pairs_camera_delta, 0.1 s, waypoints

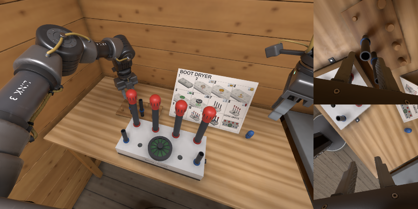R 318 16 361, 1 69 73, 65 -55 52, 34. L -157 -53 769, 0 69 73, 83 -40 38, 40. Base. Camera 695, 0 -69 -73

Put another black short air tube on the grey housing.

R: position x=+1 y=+0 z=+0 rotation rx=+0.0 ry=+0.0 rz=+0.1 | L: position x=+0 y=+7 z=+6 rotation rx=-0.3 ry=+0.0 rz=+0.1 | base forward=+0 left=+0 turn_left=+0.0
